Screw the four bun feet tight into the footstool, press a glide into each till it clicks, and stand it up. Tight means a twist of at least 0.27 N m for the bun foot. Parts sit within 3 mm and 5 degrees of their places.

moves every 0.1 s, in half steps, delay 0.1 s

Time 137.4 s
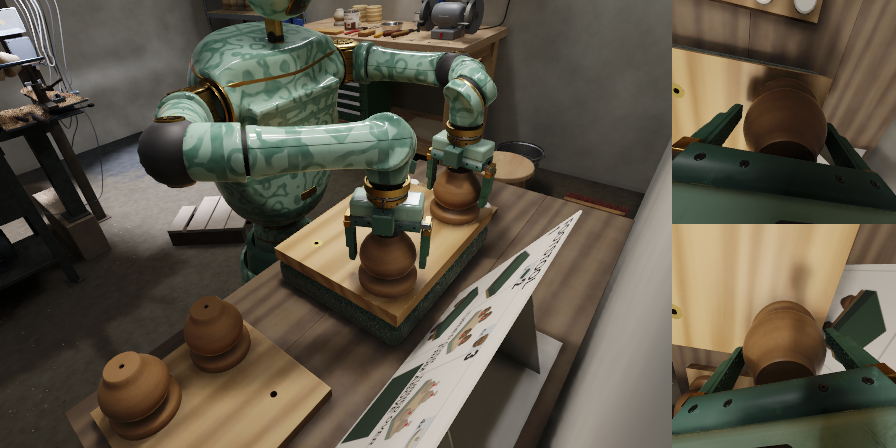C536 R516614378500600500600500493110e444551370 L557614428499600501586501448110e568569499

R500498500500394500500 L497500501500394500500
R499498502500408500500 L500498500501408498500
R497498501500448500500 L500500500500448500500
R497498501500484500500 L497498501500484500500
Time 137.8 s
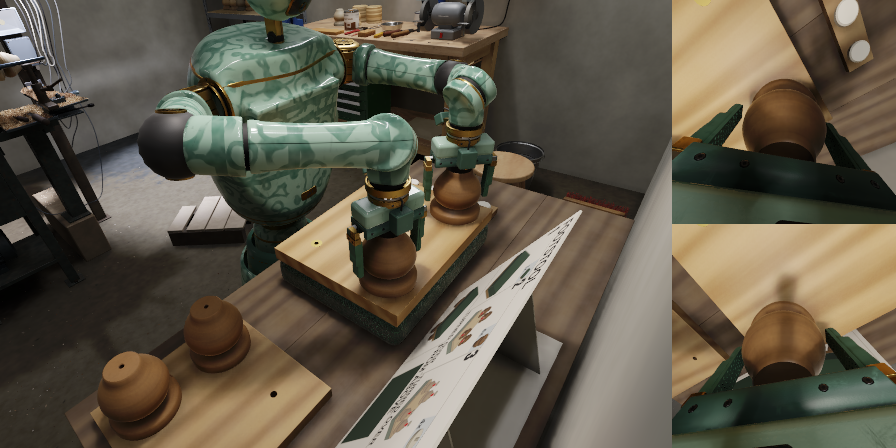C536 R516614378500600500580500560110e444549371 L557614428499600501598500518110e568573498

hold
hold
R500500500500502500460 L500500500500502500460
R500500500500500500460 L500500500500500500460
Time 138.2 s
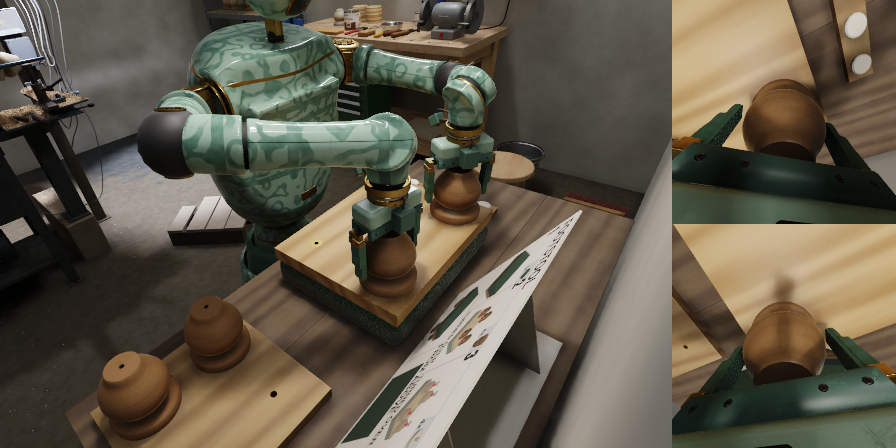C536 R516614378500600500578500562110e444549371 L556614428499600501598500521110e568573498

R500498500500500500460 L499500502500500500460
R500498500500500500490
R500498500498500499490
R500498500498500499490 L498498499500500500490
